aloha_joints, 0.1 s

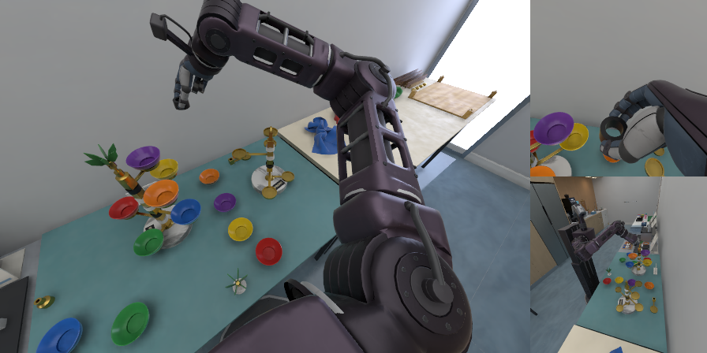R joints 104 51 -78 103 78 -71 82, 557 -123 462, 13 51 -85, 97 -26 0, 27, tips 13 19 104, 20 58 105, 5 59 105, -8 36 47, -18 35 43. Torso joints 681. Base. Head -36 49. Camera 114 -47 658, 53 -38 -76, -58 -81 0
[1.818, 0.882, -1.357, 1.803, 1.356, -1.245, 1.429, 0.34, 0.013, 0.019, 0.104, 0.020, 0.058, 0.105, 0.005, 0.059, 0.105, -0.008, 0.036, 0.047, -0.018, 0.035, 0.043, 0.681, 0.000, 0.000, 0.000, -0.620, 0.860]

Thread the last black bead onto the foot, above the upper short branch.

[1.814, 0.891, -1.356, 1.803, 1.361, -1.240, 1.417, 0.15, 0.014, 0.032, 0.101, 0.019, 0.052, 0.103, 0.005, 0.053, 0.103, -0.008, 0.035, 0.047, -0.018, 0.035, 0.043, 0.681, 0.000, 0.000, 0.000, -0.619, 0.860]
